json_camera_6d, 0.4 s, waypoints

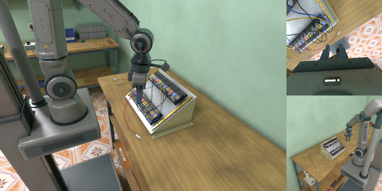R -15 8 657, -6 83 55, -9 55 -83, 30. Base. Camera 564, 1 -84 -55
{"arm": {"position": [-0.015, 0.008, 0.657], "rotation": [0.994, 0.099, -0.047, -0.094, 0.545, -0.833], "gripper": 0.030}, "base": [0.000, 0.000, 0.000]}

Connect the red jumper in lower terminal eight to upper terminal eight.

{"arm": {"position": [-0.019, 0.063, 0.665], "rotation": [0.772, 0.220, -0.596, -0.627, 0.414, -0.659], "gripper": 0.030}, "base": [0.000, 0.000, 0.000]}
